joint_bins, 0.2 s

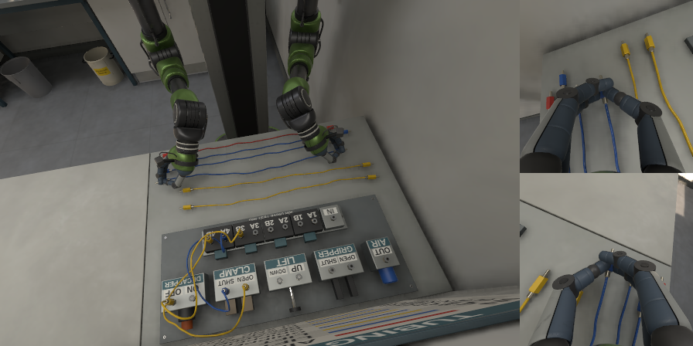R joints -15 -18 121 151 68 -29, 420 -287 51, 10 -72 -68, -88 -39 28, 0, tips 0 -3 142, 12 -1 142, -12 14 147. L joints -19 -15 117 144 75 -17, 414 271 43, -1 73 -69, 93 -25 -28, 0, tips 0 3 141, 12 1 142, -12 -14 146. Torso joints 629. Base. Camera 813 -20 707, -48 4 -87, 17 98 -5

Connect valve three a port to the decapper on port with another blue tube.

119 138 147 118 153 162 0 128 121 134 128 134 132 128 134 132 117 133 145 124 144 156 0 128 131 130 128 125 129 128 125 130 128 128 128 128
